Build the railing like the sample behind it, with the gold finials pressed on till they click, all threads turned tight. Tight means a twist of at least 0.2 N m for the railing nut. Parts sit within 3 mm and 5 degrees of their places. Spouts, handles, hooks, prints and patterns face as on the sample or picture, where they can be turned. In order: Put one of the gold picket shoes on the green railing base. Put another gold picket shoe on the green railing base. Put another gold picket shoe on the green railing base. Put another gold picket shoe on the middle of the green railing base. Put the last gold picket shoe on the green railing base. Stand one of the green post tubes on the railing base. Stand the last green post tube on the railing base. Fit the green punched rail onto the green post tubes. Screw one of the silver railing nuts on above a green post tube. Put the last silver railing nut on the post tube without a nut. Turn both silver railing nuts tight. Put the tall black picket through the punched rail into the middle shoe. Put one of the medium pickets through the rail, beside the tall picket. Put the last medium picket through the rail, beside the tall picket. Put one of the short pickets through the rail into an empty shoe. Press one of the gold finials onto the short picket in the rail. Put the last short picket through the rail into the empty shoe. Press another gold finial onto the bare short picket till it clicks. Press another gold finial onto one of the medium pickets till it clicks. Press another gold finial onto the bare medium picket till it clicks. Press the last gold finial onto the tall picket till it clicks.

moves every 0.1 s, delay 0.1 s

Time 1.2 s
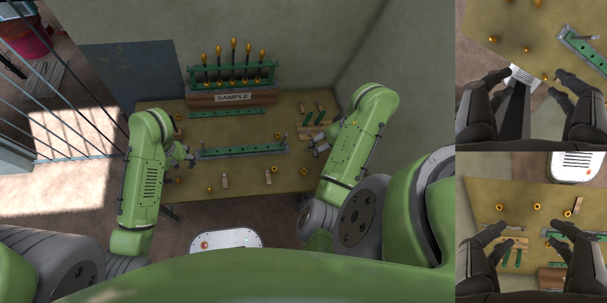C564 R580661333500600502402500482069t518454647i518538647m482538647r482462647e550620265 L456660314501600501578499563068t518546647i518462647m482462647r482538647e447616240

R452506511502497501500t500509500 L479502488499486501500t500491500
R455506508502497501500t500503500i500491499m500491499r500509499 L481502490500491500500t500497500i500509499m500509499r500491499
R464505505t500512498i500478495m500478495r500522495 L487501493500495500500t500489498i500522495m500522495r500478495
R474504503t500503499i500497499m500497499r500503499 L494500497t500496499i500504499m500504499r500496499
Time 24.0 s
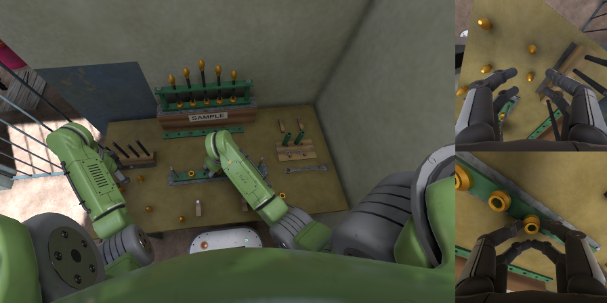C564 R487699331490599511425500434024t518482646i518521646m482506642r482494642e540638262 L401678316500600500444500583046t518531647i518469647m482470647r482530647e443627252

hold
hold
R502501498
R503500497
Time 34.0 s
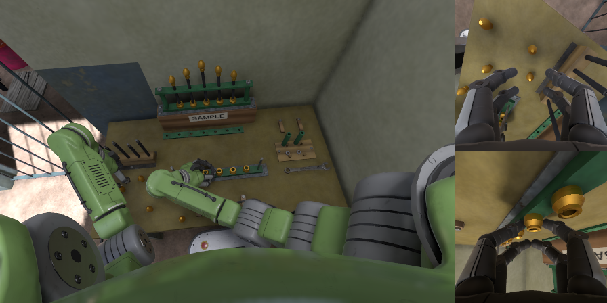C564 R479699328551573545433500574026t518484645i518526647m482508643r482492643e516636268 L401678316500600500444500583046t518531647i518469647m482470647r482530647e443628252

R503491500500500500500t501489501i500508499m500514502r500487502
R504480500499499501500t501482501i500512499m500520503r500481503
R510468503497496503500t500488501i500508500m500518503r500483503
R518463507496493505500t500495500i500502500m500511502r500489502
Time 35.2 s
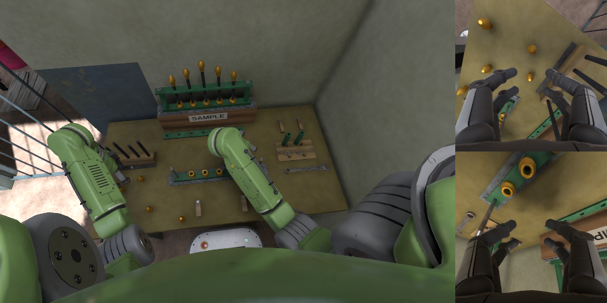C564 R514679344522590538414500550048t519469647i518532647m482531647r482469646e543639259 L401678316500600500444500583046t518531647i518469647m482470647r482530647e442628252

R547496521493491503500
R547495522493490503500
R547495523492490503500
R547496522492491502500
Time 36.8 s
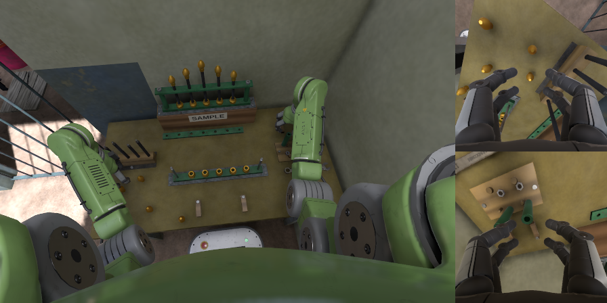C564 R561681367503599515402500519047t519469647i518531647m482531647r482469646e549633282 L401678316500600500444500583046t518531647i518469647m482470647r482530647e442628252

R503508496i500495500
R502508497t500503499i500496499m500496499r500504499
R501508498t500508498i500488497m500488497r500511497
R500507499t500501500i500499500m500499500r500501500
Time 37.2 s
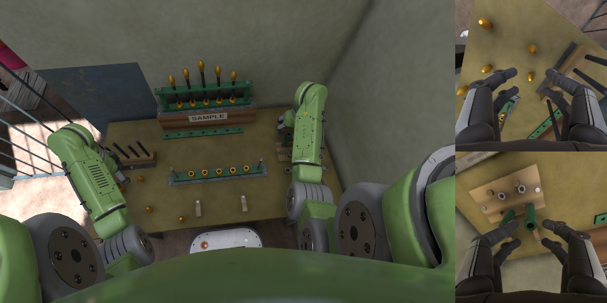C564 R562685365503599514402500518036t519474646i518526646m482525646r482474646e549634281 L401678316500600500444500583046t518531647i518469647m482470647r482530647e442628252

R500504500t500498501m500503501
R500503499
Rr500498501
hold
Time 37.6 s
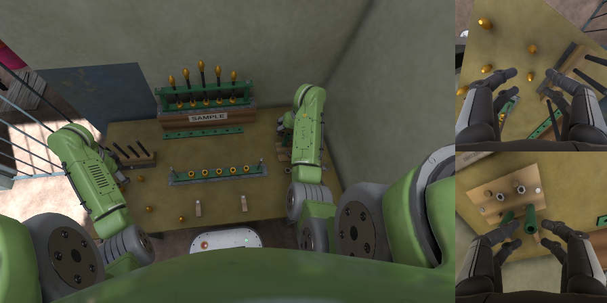C564 R562687365503599514402500518035t519474647i518525646m482525646r482475646e549634280 L401678315500600500444500583046t518531647i518469647m482470647r482530647e442628252

Ri500501500
hold
Rt500503500i500498500m500497500r500503500
R500500500500500501500t500509500i500492500m500492500r500508500
Rt500512500i500488500m500488500r500512500
Rt500511500i500488500m500489500r500511500
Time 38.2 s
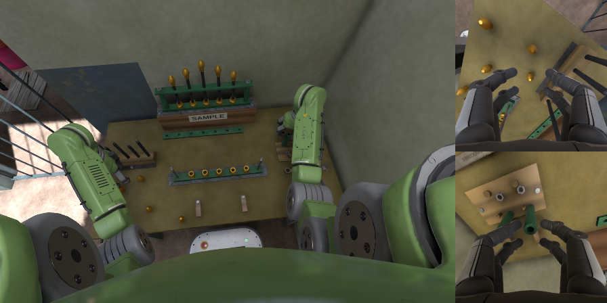C564 R562687365502599514402500518025t519480647i518521647m482521647r482479647e549634280 L401678316500600500444500583046t518531647i518469647m482470647r482530647e442628252

Rt500504498i500495498m500494498r500506498
Rt500508495i500487494m500489494r500511494
R500498499t500514492i500479489m500482490r500518490
R500489499t500515493i500478490m500484492r500516492
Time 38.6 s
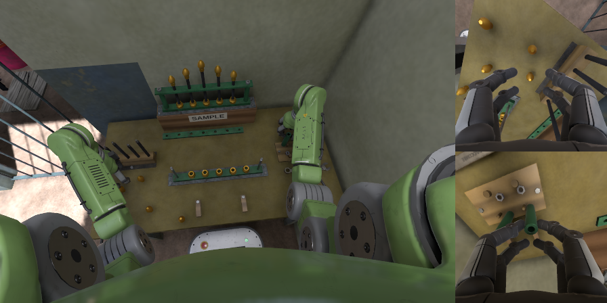C564 R562687365502599514402500518016t519484646i518516646m482508643r482492643e549634280 L401678315500600500444500583046t518531647i518469647m482470647r482530647e442628252

R498479498t500516494i500478490m500488495r500513495
R489476495r500512495
R477476491
R465479487t500516493m500488494
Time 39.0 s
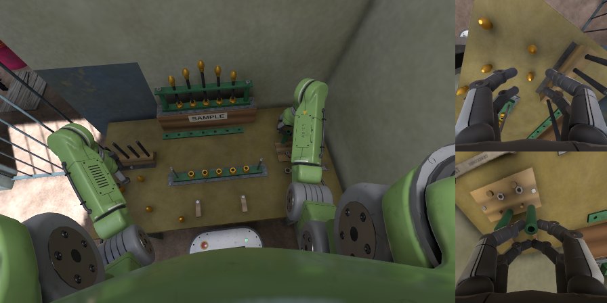C564 R559679364502599515402500518015t519485646i518516646m482506642r482495642e549633280 L401678315500600500444500583046t518531647i518469647m482470647r482530647e442628251

R455483484
R451485483
R450485482
R450485482
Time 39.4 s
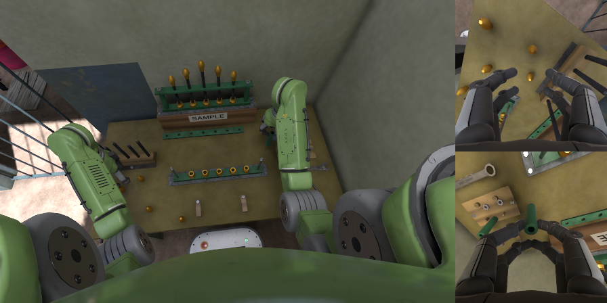C564 R539672357503599515402500518015t519485646i518516646m482506642r482495642e545633275 L401678316500600500444500583046t518531647i518469647m482470647r482530647e442628252

R451485482500501500500
R451485482
R450485482
R450485482499500501500
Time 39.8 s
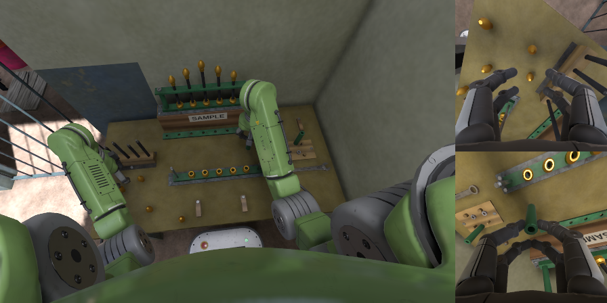C564 R517666350504599515402501519015t519485646i518516646m482506642r482495642e540632273 L401678316500600500444500583046t518531647i518469647m482470647r482530647e442628252

R451485482
R451484483
R451485482
R451485482
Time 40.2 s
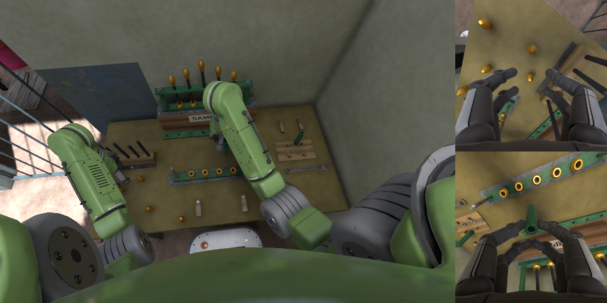C564 R495659343503599515402501519015t519485646i518516646m482506642r482495642e533629274 L401678316500600500444500583046t518531647i518469647m482470647r482530647e443628252

R452484482
R452484482
R452485482500501501500
R451485482
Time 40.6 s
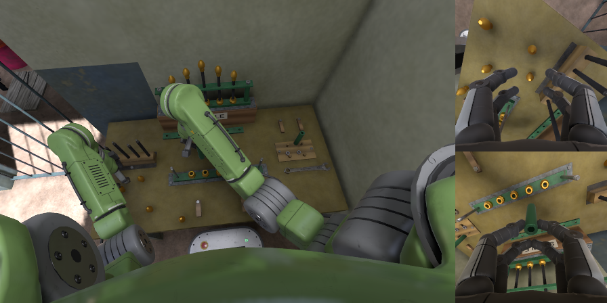C564 R473653335504599515402501520015t519485646i518516646m482506642r482495642e523624277 L401678316500600500444500583046t518531647i518469647m482470647r482530647e443628252

R453485483
R458487484
R466491487
R479502491
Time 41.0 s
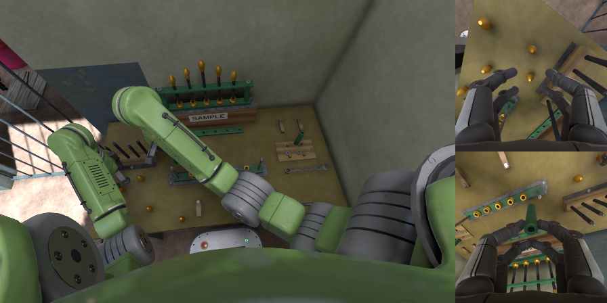C564 R453648328504599515402501521015t519485646i518516646m482506642r482495642e511618279 L401678316500600500444500583046t518531647i518469647m482470647r482530647e443628252

R491512495
R499511498
R501505499
hold
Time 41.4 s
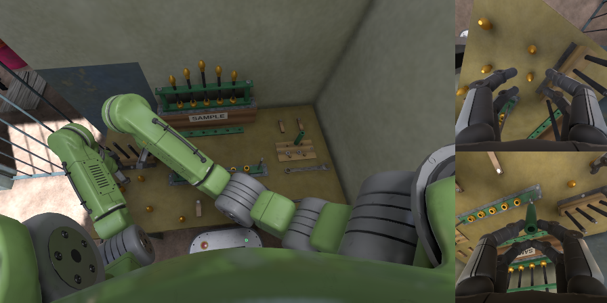C564 R449652327503599515402500520015t519485646i518516646m482506642r482495642e507620279 L401678316500600500444500583046t518531647i518469647m482470647r482530647e443628252

hold
R501499499
hold
hold
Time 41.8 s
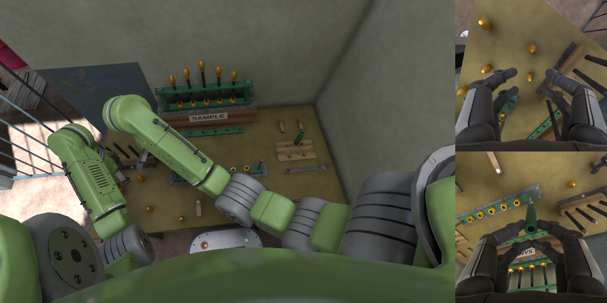C564 R449652327503599515402500520015t519485646i518516646m482506642r482495642e507620279 L401678316500600500444500583046t518531647i518469647m482470647r482530647e443628252

hold
R503499499
hold
R502498499
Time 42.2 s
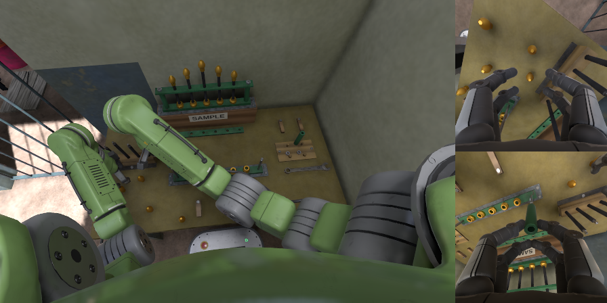C564 R449652327503599515402500520015t519485646i518516646m482506642r482495642e507620279 L401678316500600500444500583046t518531647i518469647m482470647r482530647e443628252

hold
hold
hold
R501504499499500499500
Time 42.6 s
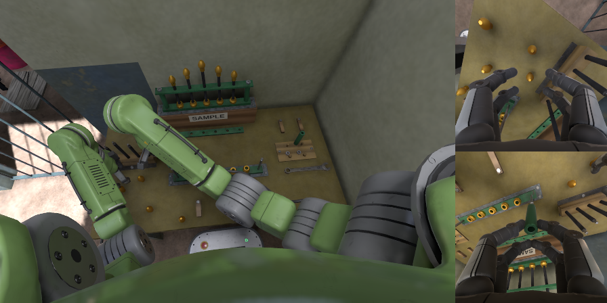C564 R449652327503599515402500520015t519485646i518516646m482506642r482495642e507620279 L401678316500600500444500583046t518531647i518469647m482470647r482530647e443628252

R500509499
R500509500499500500500
R501507499e500502500
R501507499e501502499
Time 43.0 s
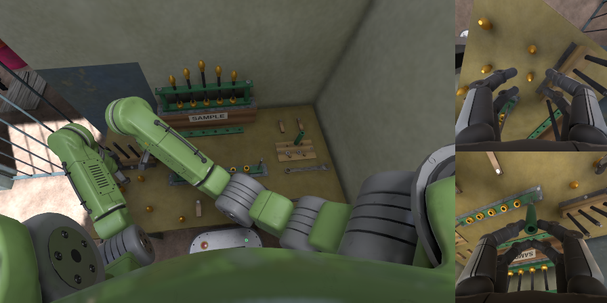C564 R449656327504599513402501520015t519485646i518516646m482506642r482495642e507622280 L401678316500600500444500583046t518531647i518469647m482470647r482530647e443628252

R501507499e501502499
R502504499
R502500499
hold
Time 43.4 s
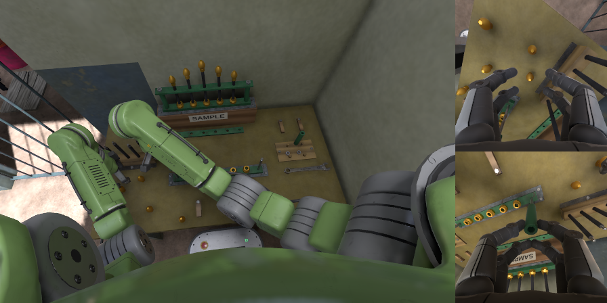C564 R449658327504599513402501520015t519485646i518516646m482506642r482495642e508623279 L401678316500600500444500583046t518531647i518469647m482470647r482530647e443628252

hold
R501508499
R501518499
R501528499
R501534499
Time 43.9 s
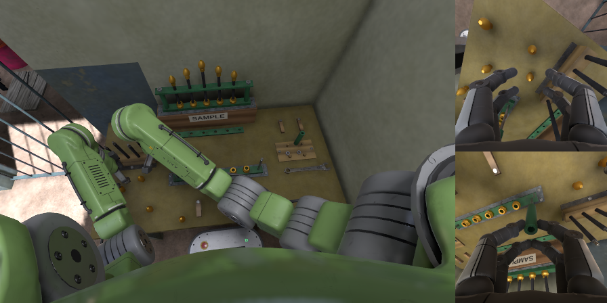C564 R449663327504599513402501520015t519485646i518516646m482506642r482495642e508625279 L401678316500600500444500583046t518531647i518469647m482470647r482530647e443628252

R501536499i501478490
R502534499i501478490
R502526499i501478490
R502518499i501478490
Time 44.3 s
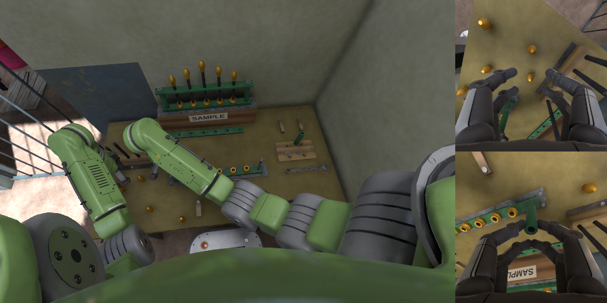C564 R449678327504599513402501520015t519485646i518516646m482506642r482495642e510630278 L401678316500600500444500583046t518531647i518469647m482470647r482530647e443628252

R502511499i501478490
R502506499i501478490
R502502500i501478490
Ri501478490
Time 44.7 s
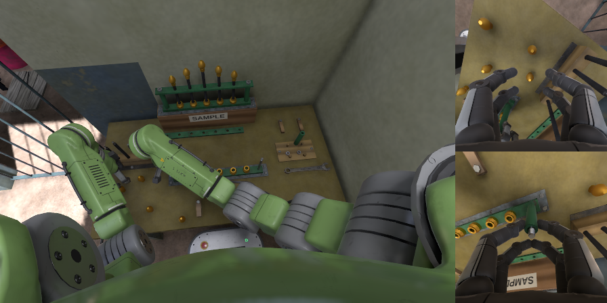C564 R449684327504599513402501520015t519486646i518516646m482506642r482495642e511631277 L401678316500600500444500583046t518531647i518469647m482470647r482530647e443628252

Ri501478490
Ri502478490
R502500499t499512495i501483494m500491496r500509496
Rt500504499i500494499m500497499r500503499
R502501499t500499500i500501500m500501500r500499500
Rt500499500m500501500r500499500
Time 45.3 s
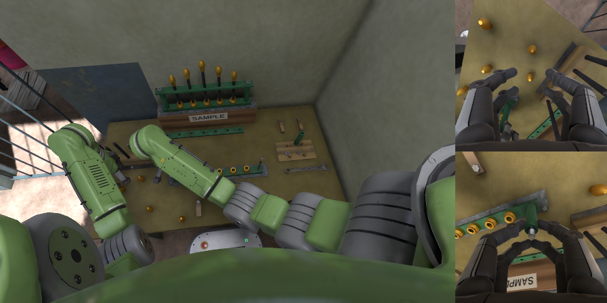C564 R449684327504599513402501520016t519485646i518517646m482506643r482494643e511631277 L401678316500600500444500583046t518531647i518469647m482470647r482530647e443628252

Rt500498500i500501500m500502500r500498500
Rt500498500i500501500m500502500r500498500
R501498500t500494500i500505500m500508501r500492501
R501488499t500489500i500513500m500516503r500484503
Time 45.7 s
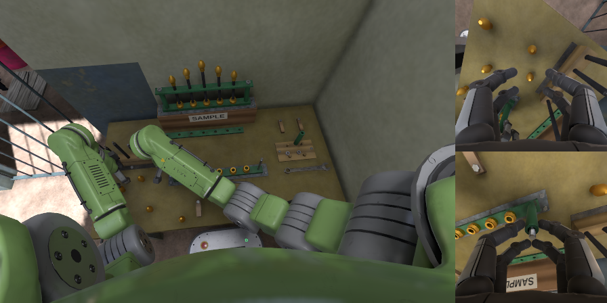C564 R449685327504599513402501520020t519483646i518519646m482508643r482492643e511631277 L401679316500600500444500583046t518531647i518469647m482470647r482530647e443628252

R503476500t500488500i500514500m500519503r500481503
R512467503i500508500m500515502r500485502
R523464506t500496500m500509501r500491501
R536472510r500495500
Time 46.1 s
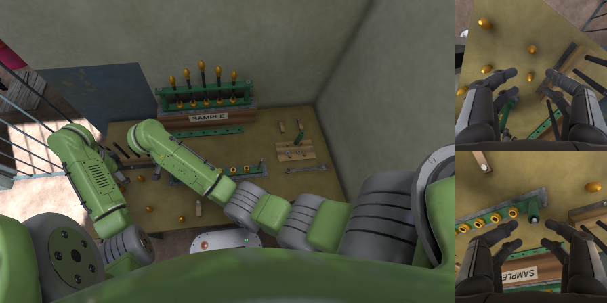C564 R452674328503599513402500520046t519470646i518532646m482528646r482472646e513630277 L401678316500600500444500583046t518531647i518469647m482470647r482530647e443628252

R547486514r500497500
R552496516m500501500
R553501516
R553503516
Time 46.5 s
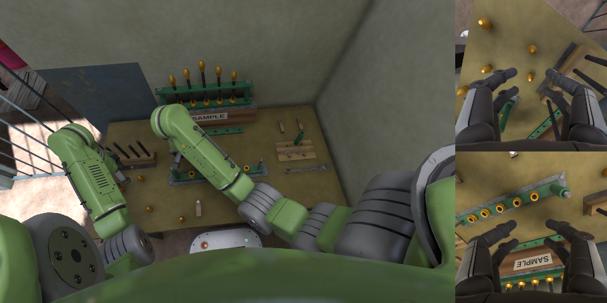C564 R469668333503599513402500520047t519469646i518532646m482531646r482469646e522632276 L401678316500600500444500583046t518531647i518469647m482470647r482530647e443628252

R552503515
R553504515501499499500
R553504516
R553504516
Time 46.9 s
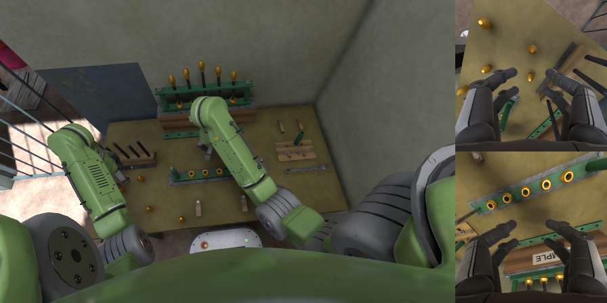C564 R492669340503599514402500520047t519469646i518532646m482531646r482469646e533634273 L401678316500600500444500583046t518531647i518469647m482470647r482530647e443628252

R554503516
R553503516
R552503516
R552503516
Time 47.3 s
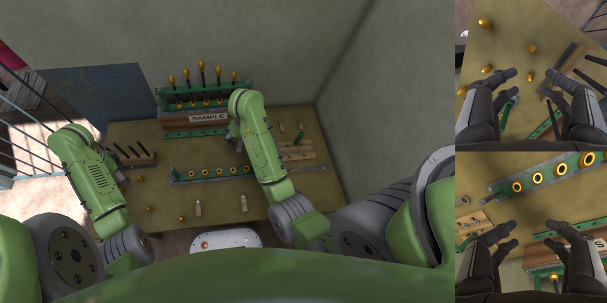C564 R515671348503599514402500519047t519469646i518532646m482531646r482469646e539635271 L401678316500600500444500583046t518531647i518469647m482470647r482530647e442628252

R552503515
R552503515
R552503516
R552503516
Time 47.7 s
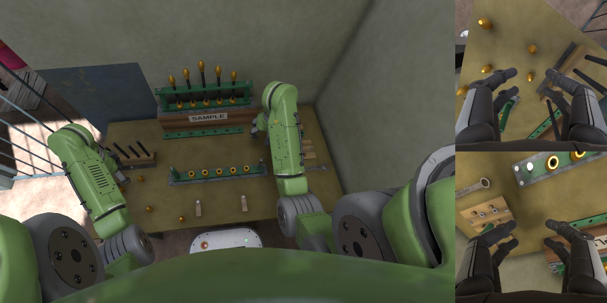C564 R538673355503599514402500519047t519469646i518532646m482531646r482469646e544635273 L401678316500600500444500583046t518531647i518469647m482470647r482530647e442628252

R552502516501500500500
R552503516
R551503515
R546504513
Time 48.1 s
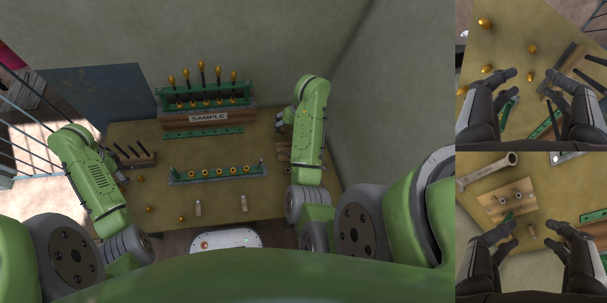C564 R561674362502599514402499519047t519469646i518532646m482531646r482469646e549634280 L401678316500600500444500583046t518531647i518469647m482470647r482530647e442628252

R537507511
R522512506
R509516502
R501511499
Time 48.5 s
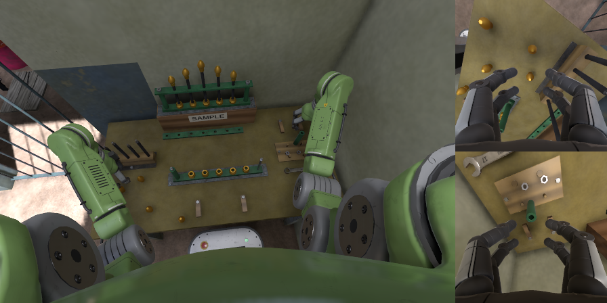C564 R577678367502599514402499519047t519469646i518532646m482531646r482469646e554633285 L400678315500600500444500583046t518531647i518469647m482470647r482530647e442628251

hold
R499499499
hold
hold
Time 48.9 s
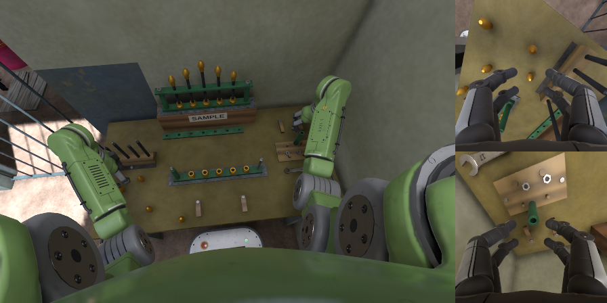C564 R577681367503599514402500519047t519469646i518532646m482531646r482469646e555633285 L401678315500600500444500583046t518531647i518469647m482470647r482530647e442628252

hold
hold
R499499499
R499499499500499500500
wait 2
